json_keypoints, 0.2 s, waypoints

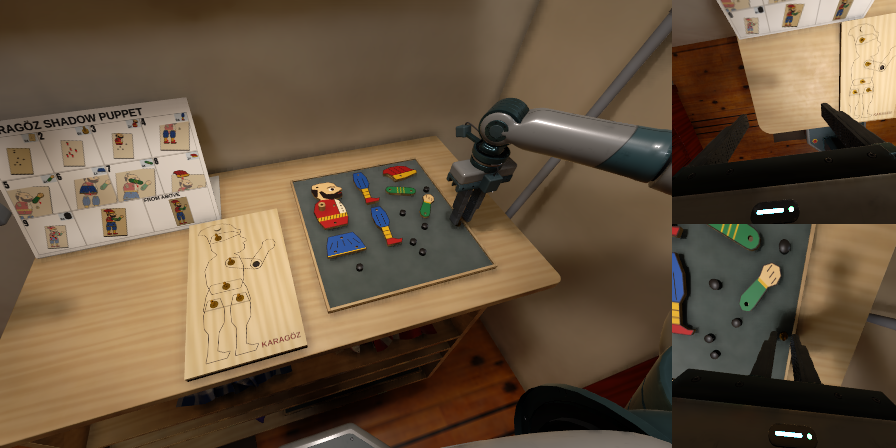R 541 -463 37, 0 0 -100, 0 -100 0, 24. L 530 409 296, 0 0 -100, 0 -100 0, 128. Base. Head -16 49. Camera 130 -22 601, 63 -18 -75, -28 -96 0
{"right": {"points": [541.1, -462.9, 157.2, 540.9, -440.6, 37.2, 540.9, -485.0, 37.2]}, "left": {"points": [529.8, 408.4, 415.8, 529.5, 334.5, 295.8, 529.5, 482.5, 295.9]}, "base": [0.0, 0.0, 0.000], "head": [-0.279, 0.849]}

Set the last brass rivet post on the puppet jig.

{"right": {"points": [541.9, -463.0, 150.2, 542.0, -440.8, 30.2, 541.5, -485.2, 30.2]}, "left": {"points": [530.1, 409.3, 415.2, 530.0, 335.5, 295.1, 530.0, 483.5, 295.2]}, "base": [0.3, 0.0, 0.000]}
